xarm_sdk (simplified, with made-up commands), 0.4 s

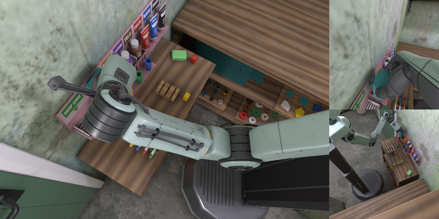R 669 -124 1106, 47 -16 -87, -33 -95 0, 39, tips 19 16 149, 19 95 150, 8 54 76, -14 52 67. Camera 504 155 1654, -3 -37 -93, -99 -11 7
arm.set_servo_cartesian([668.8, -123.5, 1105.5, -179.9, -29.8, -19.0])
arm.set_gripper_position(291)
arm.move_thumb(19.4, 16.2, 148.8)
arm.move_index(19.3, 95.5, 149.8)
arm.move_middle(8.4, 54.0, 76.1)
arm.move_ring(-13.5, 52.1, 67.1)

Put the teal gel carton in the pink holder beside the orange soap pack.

arm.set_servo_cartesian([686.8, -149.0, 1101.9, -179.8, -30.1, -23.2])
arm.set_gripper_position(180)
arm.move_thumb(19.8, 27.6, 147.8)
arm.move_index(20.6, 84.1, 148.9)
arm.move_middle(8.4, 53.3, 75.8)
arm.move_ring(-13.5, 52.2, 67.1)
